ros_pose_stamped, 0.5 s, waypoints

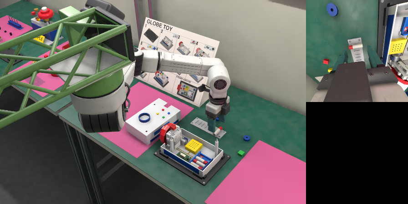R 819 39 52, 0 0 -100, -98 -18 1, 62. Base. Camera 25 -686 1068, 43 64 -64, 78 -62 -8
pose: {position: {x: 0.8186, y: 0.0390, z: 0.0522}, orientation: {x: 0.767, y: -0.642, z: -0.001, w: 0.003}}
gripper: {position: 0.0623}
base: {forward: 0.0000, left: 0.0000, turn_left: 0.000}

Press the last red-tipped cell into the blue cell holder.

pose: {position: {x: 0.8229, y: 0.0376, z: 0.0403}, orientation: {x: 0.766, y: -0.643, z: -0.001, w: 0.000}}
